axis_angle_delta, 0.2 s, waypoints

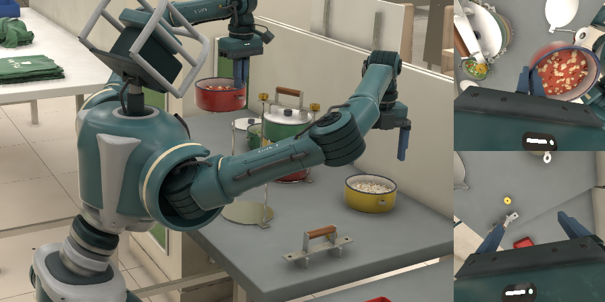R 501 -252 1029, 1 -2 -100, 96 -29 2, 110. L 384 164 1107, 1 0 -100, -99 -14 -1, 5. Base. Camera -504 -1372 1584, 45 82 -35, 88 -48 3

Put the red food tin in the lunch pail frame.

right position: 0.0 0.0 0.0; rotation: 0.90 -0.44 0.01 0.1
left position: -0.2 -5.3 2.3; rotation: 0.01 0.08 -1.00 1.5; gripper: 0.0
base: 0.0 0.0 0.0
